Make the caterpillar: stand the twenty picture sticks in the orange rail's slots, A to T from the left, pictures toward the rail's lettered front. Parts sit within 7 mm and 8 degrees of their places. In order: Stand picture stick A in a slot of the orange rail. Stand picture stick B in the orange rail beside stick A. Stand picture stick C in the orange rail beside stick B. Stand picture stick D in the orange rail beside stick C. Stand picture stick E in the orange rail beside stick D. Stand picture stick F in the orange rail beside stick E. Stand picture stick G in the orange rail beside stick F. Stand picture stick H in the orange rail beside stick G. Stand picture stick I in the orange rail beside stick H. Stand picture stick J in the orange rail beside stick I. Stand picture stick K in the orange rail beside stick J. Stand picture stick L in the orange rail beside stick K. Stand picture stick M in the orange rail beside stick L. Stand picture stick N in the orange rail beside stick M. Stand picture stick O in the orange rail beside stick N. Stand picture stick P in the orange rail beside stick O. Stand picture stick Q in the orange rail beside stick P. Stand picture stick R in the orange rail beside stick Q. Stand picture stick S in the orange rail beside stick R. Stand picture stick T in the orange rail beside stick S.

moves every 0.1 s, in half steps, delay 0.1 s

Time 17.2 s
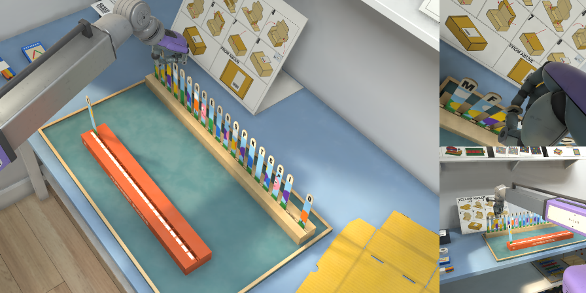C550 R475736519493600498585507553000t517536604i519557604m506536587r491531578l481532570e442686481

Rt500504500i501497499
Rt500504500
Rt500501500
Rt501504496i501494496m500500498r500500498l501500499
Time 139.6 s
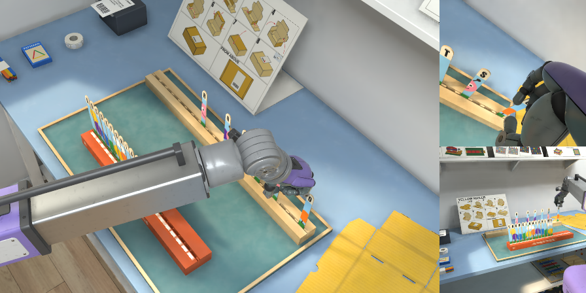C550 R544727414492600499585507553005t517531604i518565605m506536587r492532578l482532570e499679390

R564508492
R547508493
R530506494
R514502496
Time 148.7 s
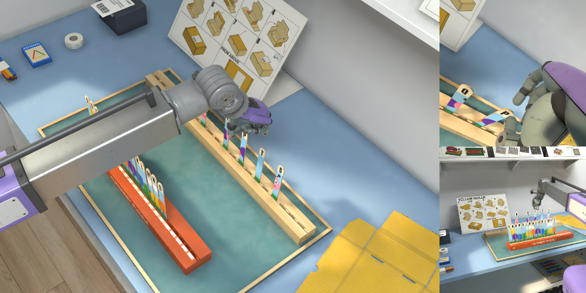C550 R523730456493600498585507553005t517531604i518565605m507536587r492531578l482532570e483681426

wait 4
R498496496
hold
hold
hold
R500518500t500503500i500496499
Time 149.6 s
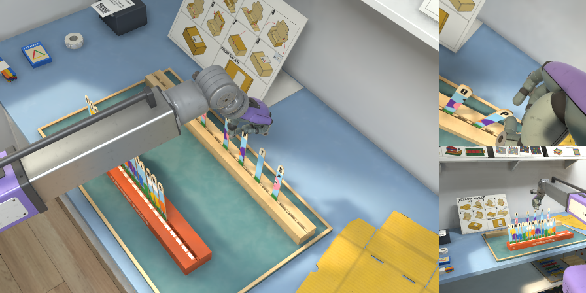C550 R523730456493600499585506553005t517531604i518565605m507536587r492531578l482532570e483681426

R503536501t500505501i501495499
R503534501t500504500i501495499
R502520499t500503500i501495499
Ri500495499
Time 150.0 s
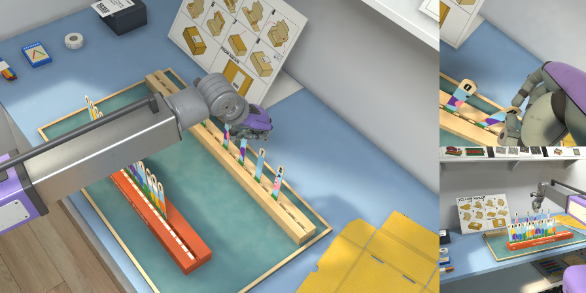C550 R523735457493600499585507553000t517535604i519559604m507536587r492531578l482532570e484686426

R498500496t500502500i500495499
Rt501503500i501496499
Rt500503500
Rt500504500
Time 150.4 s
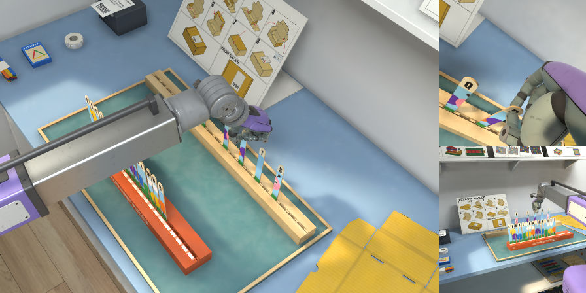C550 R523736456493600499585507553000t518538604i520554603m507536587r492531578l482532570e484687426

Rt500501498i500497498
Rt501507494i501491494m500499496r500499497l501500498
Rt502513490i503486489m500498496r500499496l502499496
Rt502515490i503487489m500498496r500499496
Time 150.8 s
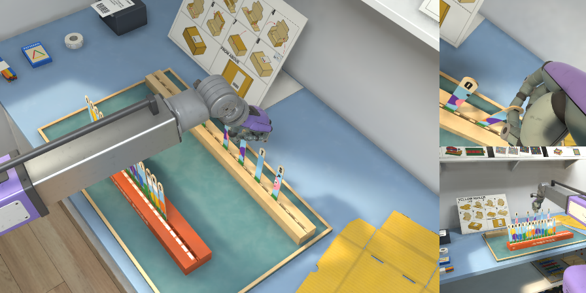C550 R523736456493600499585507553000t518540603i521551602m507536585r492531577l482532569e484687426

R499490498t503517490i503486489m500498496r500499496l502499496
R499476498m500498496r500499496l501499496
R498458496m500499496r500499496l501499496
R496444495t503516489m500499496r500499496l501500496
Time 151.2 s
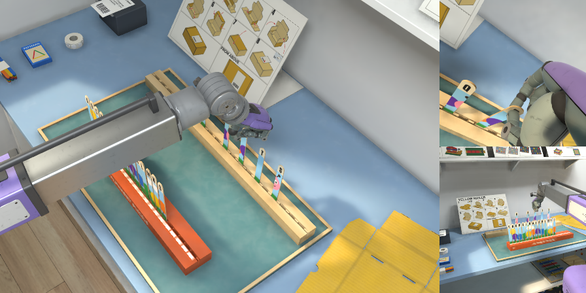C550 R524733456493600499585506553000t517540603i520551602m507533580r492529572l483530563e484685426

R485444485m500499496r500499496l501500497
R462454468m500499496r500499496l501500497
R441472445m500499496r500499496l500500498
R428486424497500499500
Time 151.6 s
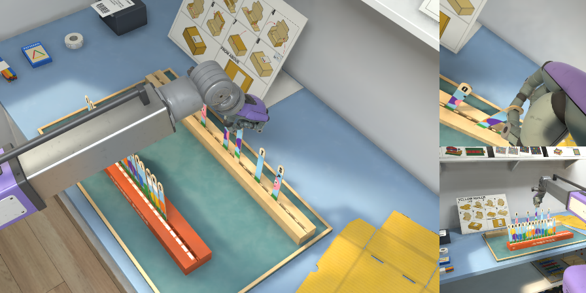C550 R519724453493600499585506553000t517540603i520551602m507532575r492528568l484530559e481677424

R426498410497500497500m500500497r500500497l500501499
R426502406495500498500
R427504403495500498500
R426506406495500498500m500501498r499501498
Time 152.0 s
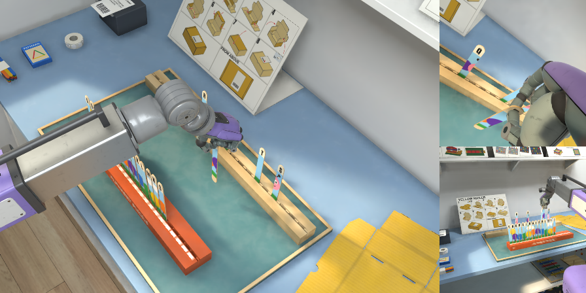C550 R505724436495600497585506553000t517540603i520551602m507532572r492528565l483531557e466677410

R426510410
R427512418497500499500
R433512431
R441512445
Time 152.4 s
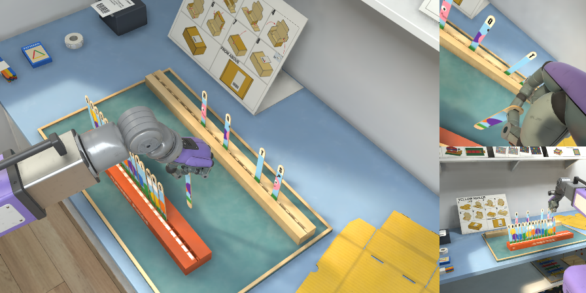C550 R491726420497600495585505552000t517540603i520551602m507533570r492528565l483531557e450679396

R454510459
R467508473498500501500
R479506483
hold
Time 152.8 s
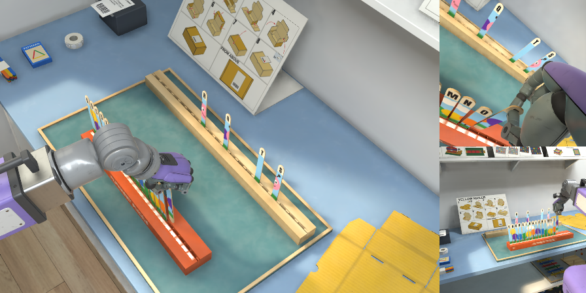C550 R482728413497600495585505552000t517540603i520551602m507533570r492528565l483531557e440682388

hold
R499498498
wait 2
R502502499
R504508498503500501500
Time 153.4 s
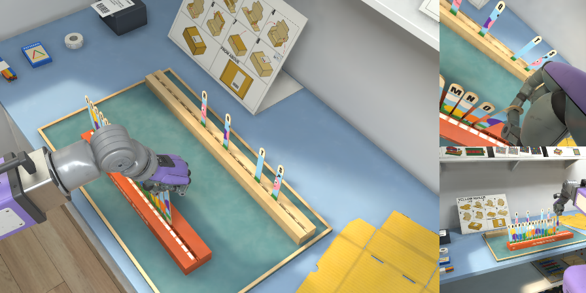C550 R482728412497600494585506552000t517540603i520551602m507533570r492528565l483531557e439682387

R503512497
R501512497
R499510498
R499510498
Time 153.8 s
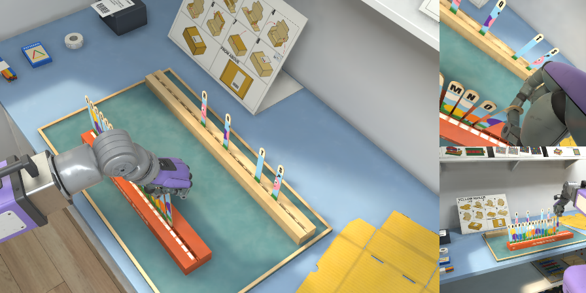C550 R482731412496600495585506552000t517540603i520551602m507533570r492528565l483531557e440684387

R499512498
R499512498
R499512498
R499510498
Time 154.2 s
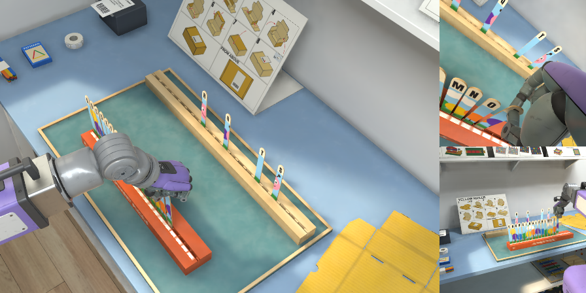C550 R482733412496600495585506552000t517540603i520551602m507533570r492528565l483531557e440686387

R499510498
R499510498
R499512498
R499508498
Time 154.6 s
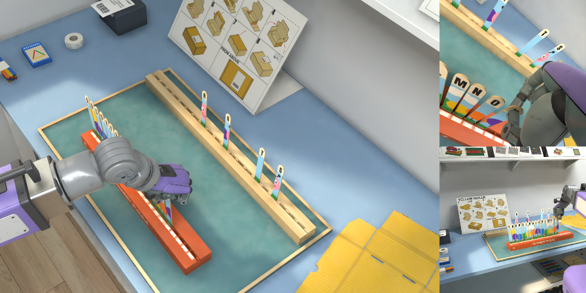C550 R482735412496600495585506552000t517540603i520551602m507533570r492528565l483531557e440688387

hold
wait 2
R498500501t503515490i503488490
Rt501507496i501494496r500500499
R498500501t500499500i500501500r501500500
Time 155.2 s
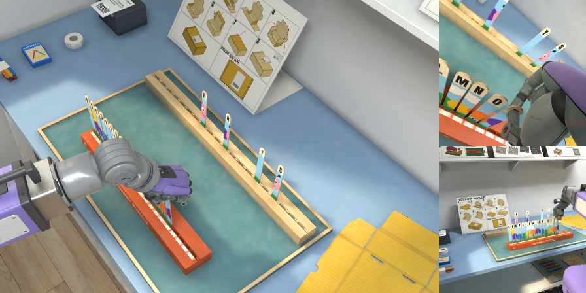C550 R482736412497600495585505552000t517540603i520551602m507533570r492528565l483531557e439688387

Rr499500500
Rt500499500r499500500
R499498498t500499500i499500500
R499484498t500498501i499501501
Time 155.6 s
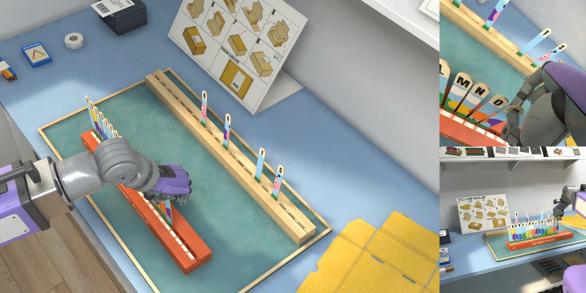C550 R482736413497600495585506552000t517539603i520553602m507533570r492528565l483531557e439689387

R500468500t500494500i499506502m500500503r500500502l500500502
R502452506t500491500i498513502m500502505r500500503l499501505
R509446516t500491501m500502507r500503506l500500506
R522456541t500496500i499505500m499502511r500502506l500501509
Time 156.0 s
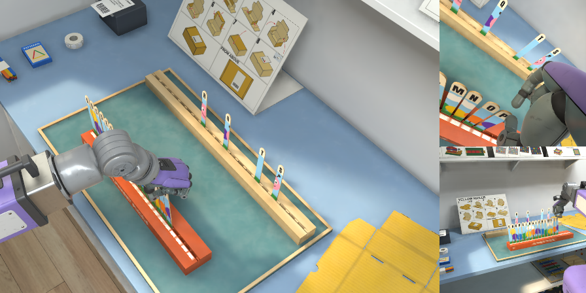C550 R482730413497600495585505552002t517531604i518562605m507534574r492529568l482532560e440685388

R537474565501500502500t501500500r500502505l500500505
R548490586t500502500i500499500m500501504r500501503l500501504
R555496596503500503500t500502500m500501503r500501503
R555500602t500502500m500501503l500501502
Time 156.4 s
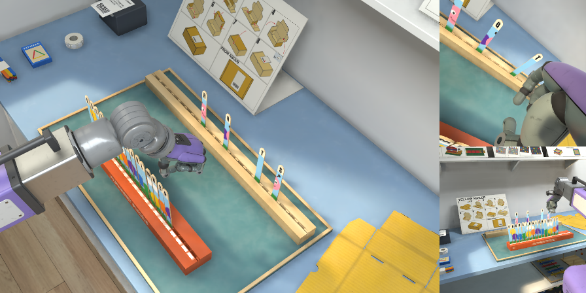C550 R490725427495600495585507552006t517529604i518565605m506535583r492531575l482532567e447679398

R558502603505500502500l500501502
R556502604m500501502r500500501l500500503
R555502601504500500500
R552504595504500500500l500500501
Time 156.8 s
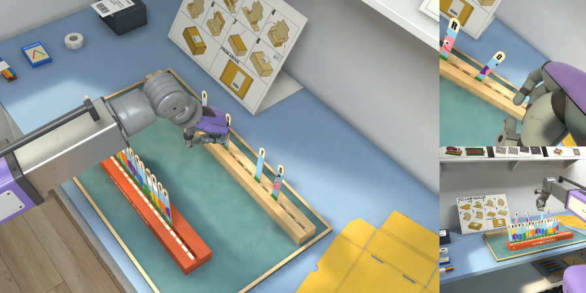C550 R501726447493600497585507553004t518531604i518564605m506536586r492532577l482532569e460679415

R548508586l500500501
R541510574
R533510560
R523510542502500499500
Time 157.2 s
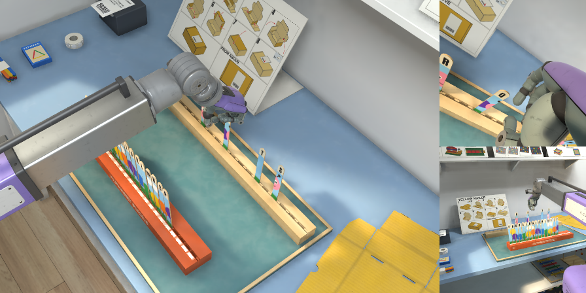C550 R510728463493600498585507553004t518531604i518564605m506536586r492532578l482532570e471679431

R516508526
R507504510
R501500502
hold
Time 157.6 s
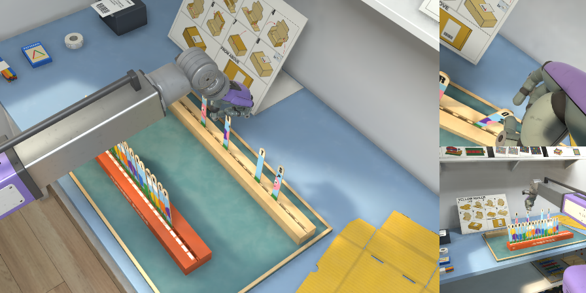C550 R513729469493600498585507553004t518531604i518564605m506536586r492532578l482532570e475681437

hold
R504518498t500503500i501497500
R506536499t500505500i501495499
R506536498
R501520497i500495499
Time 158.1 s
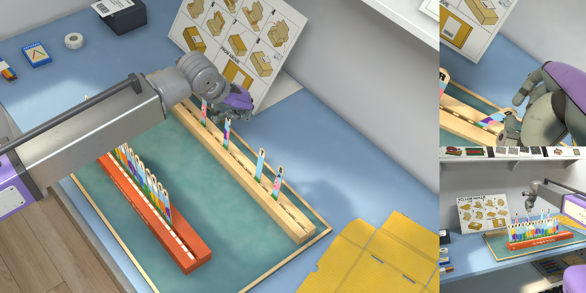C550 R514733469493600499585507553000t518534604i519562605m506536586r492532578l482532570e475684437

Rt500502500i500496499
Ri501496499
Rt500503500i501496499
Rt500503500i501496499
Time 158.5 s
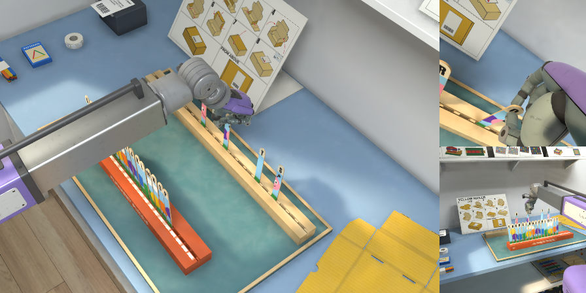C550 R514736469493600499585507553000t518537604i519556603m506536586r492532578l482532570e475687437

Rt500503500
Rt500500499i499500500
Rt501505495i501494496m500499498r500499498l501500499
Rt502511492i503489492m500498496r500499496l501499496
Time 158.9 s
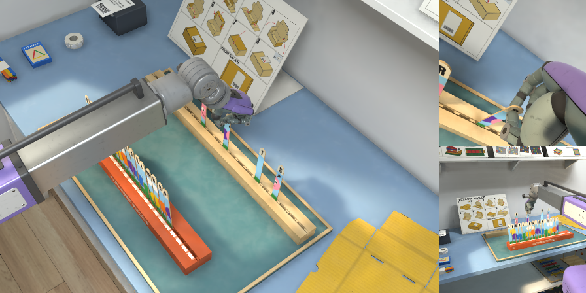C550 R514736469493600499585507553000t517539605i520554603m506537586r492532578l482532570e475687437

Rt502516489i503486489m500498496l502499496
R499490498t502515490m500498496r500499496l502499496
R499476498t502516490i503487490m500498496r500499496l502500496
R498460496m500499496r500499496l501499496
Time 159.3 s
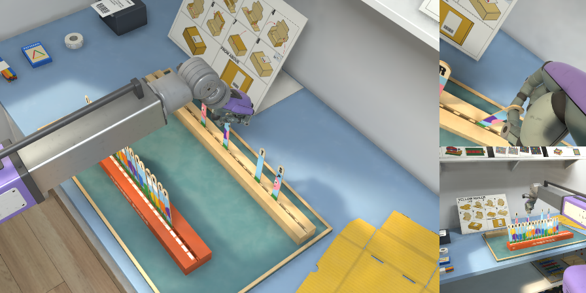C550 R514736469493600499585507553000t518540603i520552601m507534582r492531574l483531566e475687437

R498448494m500499496r500499496l501499496
R487446486t502516489i503486489m500499496r500499496l501499496
R467454469m500499496r500499496
R451470443m500499496r500499496
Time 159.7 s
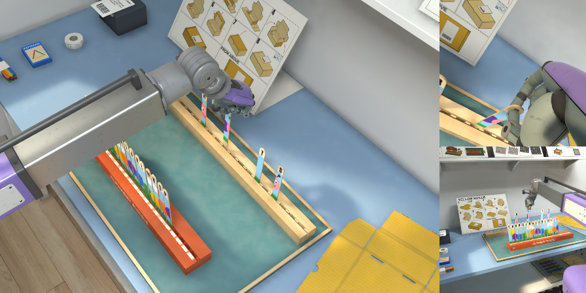C550 R513727468493600499585506553000t518541603i520552602m507533577r492529569l484530560e475679436

R449482418499500498500m500499496r500500496l500501499
R456494399497500497500
R464500391m500500497r499500497l500501499
R469502389497500497500
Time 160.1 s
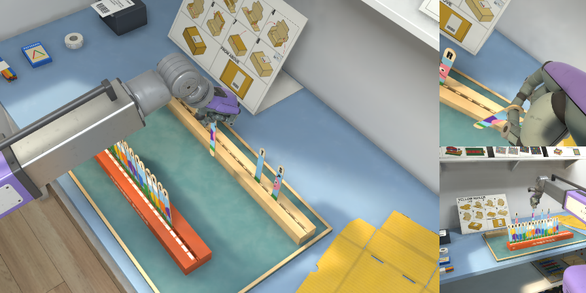C550 R504723454495600498585506553000t518541603i520552602m507532572r492529566l483530558e465677424

R473502387495500498500
R473502387495500498500
R471506388
R465508395497500499500
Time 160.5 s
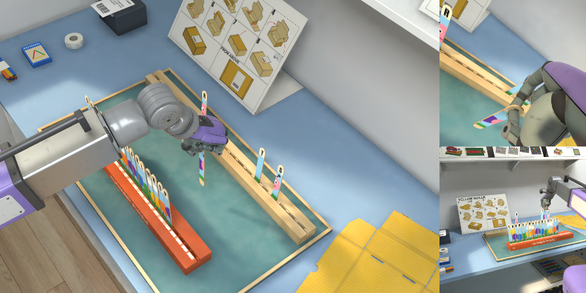C550 R499724433497600496585505553000t518541603i520552602m507532570r492528565l483531557e457678405

R460510404
R459510420
R459512437
R463510455
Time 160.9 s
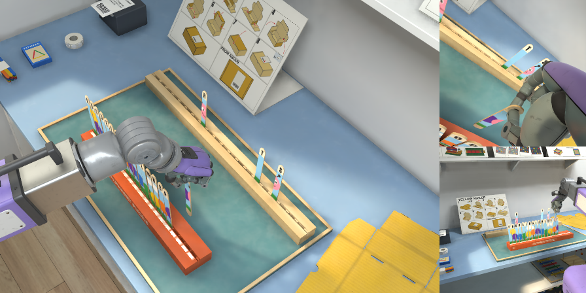C550 R491726415497600495585505553000t518541603i520552602m507532570r492528565l483531557e449680389

R471508469
R481504482
R491502493
hold
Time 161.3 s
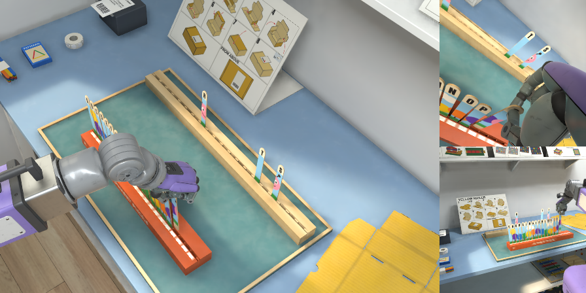C550 R486728408497600495585505553000t518541603i520552602m507532570r492528565l483531557e442682384

hold
hold
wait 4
R500502500
R502506499497502499500
